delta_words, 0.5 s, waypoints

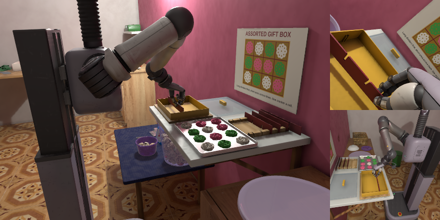R 43 332 1049, 4 100 4, 95 -5 32, 0, tips 12 34 104, 20 46 105, 5 45 106, -9 35 50. Base. Camera 382, -1 32 95, 100 4 0

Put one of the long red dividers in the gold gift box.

R down 15 near 1t500505498i500499500m500496498r500500500 B500500500
